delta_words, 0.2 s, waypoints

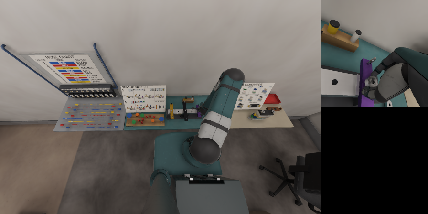R 381 944 472, 0 100 0, 48 0 88, 16, tips 17 25 124, 15 68 126, 7 44 73. Head 0 62. Camera 1037, 0 88 47, 100 0 0

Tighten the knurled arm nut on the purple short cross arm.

R right 0 tipaway 0 close 11t482508500i516492500m500500500
